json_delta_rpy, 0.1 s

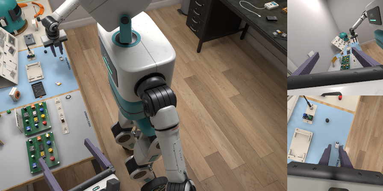R 315 -545 847, 5 -28 -96, -99 -15 0, 30. L 368 291 1171, 29 -95 -7, -91 -26 -32, 128. Base. Camera 294 647 1814, -26 -57 -78, -92 40 2

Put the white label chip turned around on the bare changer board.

{"right": {"position": {"x": -2.4, "y": -2.9, "z": -9.2}, "rotation": {"roll": 0.0, "pitch": 0.0, "yaw": -0.5}}}
